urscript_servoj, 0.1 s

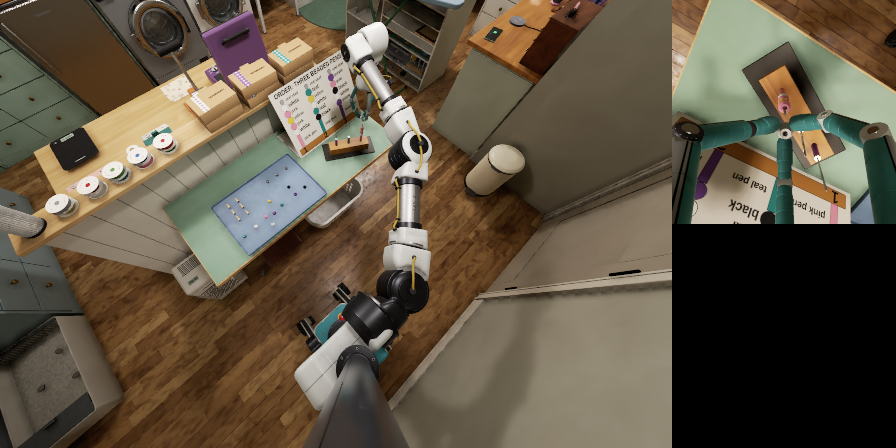R joints 109 52 -84 44 83 -106 -100, 639 -643 197, 0 0 -100, -2 100 0, 11, tips 0 -11 199, 11 6 199, -11 7 199. Torso joints 252. Base. Camera 131 -48 950, 27 -23 -93, -66 -75 0
servoj([1.9099, 0.9159, -1.4652, 0.7734, 1.4568, -1.8499, -1.7454])
rq_move(239)
set_thumb([0.000, -0.011, 0.199])
set_index([0.011, 0.006, 0.199])
set_middle([-0.011, 0.007, 0.199])
set_torso([0.252])
set_base([0.000, 0.000, 0.0000])

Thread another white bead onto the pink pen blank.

servoj([1.8956, 0.9427, -1.4881, 0.8156, 1.4814, -1.8232, -1.7266])
rq_move(255)
set_thumb([0.000, -0.006, 0.198])
set_index([0.004, 0.002, 0.196])
set_middle([-0.004, 0.003, 0.197])
set_base([0.000, 0.000, 0.0002])
